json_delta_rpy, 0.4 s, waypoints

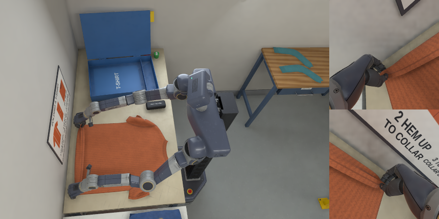R 751 -189 825, 3 0 -100, 100 1 3, 1, tips 17 44 123, 21 61 126, 3 59 126, -12 52 122, -28 55 109. L 747 261 824, 4 0 -100, -100 -1 -4, 0, tips 16 -45 122, 20 -61 125, 4 -59 125, -12 -54 122, -28 -56 110. Base. Camera 416 716 2462, -14 -52 -84, -99 10 10

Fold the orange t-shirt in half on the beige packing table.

{"right": {"position": {"x": 0.6, "y": 0.4, "z": 6.3}, "rotation": {"roll": -0.1, "pitch": -0.5, "yaw": 0.0}, "grip": 0.00, "thumb": {"thumb_x": -1.0, "thumb_y": 4.0, "thumb_z": -2.0}, "index": {"index_x": -1.0, "index_y": -8.0, "index_z": -3.0}, "middle": {"middle_x": 1.0, "middle_y": -3.0, "middle_z": -2.0}, "ring": {"ring_x": -1.0, "ring_y": 6.0, "ring_z": 0.0}, "little": {"little_x": 0.0, "little_y": 5.0, "little_z": 0.0}}, "left": {"position": {"x": 1.0, "y": 0.4, "z": 6.8}, "rotation": {"roll": -0.2, "pitch": -0.4, "yaw": 0.1}, "thumb": {"thumb_x": 0.0, "thumb_y": -2.0, "thumb_z": -1.0}, "index": {"index_x": 1.0, "index_y": 8.0, "index_z": -2.0}, "middle": {"middle_x": 0.0, "middle_y": 2.0, "middle_z": -1.0}, "ring": {"ring_x": -1.0, "ring_y": -5.0, "ring_z": 0.0}, "little": {"little_x": 0.0, "little_y": -5.0, "little_z": 0.0}}, "base": {"forward": 0.5, "left": 0.0, "turn_left": 0.0}}
